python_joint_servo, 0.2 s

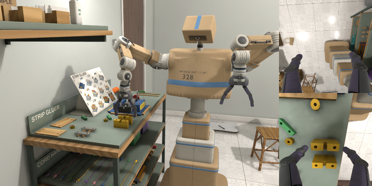R joints -50 137 34 102 -57 20 52, 395 -394 876, 0 0 -100, 0 100 0, 97, tips 0 -57 146, 0 56 147. L joints 125 27 -106 101 -84 29 -108, 392 220 994, 0 0 -100, 0 -100 0, 126, tips 0 75 146, 0 -74 147. Torso joints 442. Base. Camera 1703 106 1354, -93 -29 -24, -30 95 -1
right.servo_j([-0.881, 2.391, 0.586, 1.785, -0.990, 0.346, 0.904])
right.gripper.move(0.097)
right.move_thumb(0.000, -0.057, 0.146)
right.move_index(0.000, 0.056, 0.147)
left.servo_j([2.187, 0.464, -1.852, 1.765, -1.465, 0.499, -1.887])
left.gripper.move(0.126)
left.move_thumb(0.000, 0.075, 0.146)
left.move_index(0.000, -0.074, 0.147)
torso.move(0.442)
base.move(0.000, 0.000, 0.000)

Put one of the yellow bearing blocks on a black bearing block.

right.servo_j([-0.914, 2.382, 0.580, 1.781, -0.961, 0.319, 0.901])
right.move_index(0.000, 0.057, 0.147)
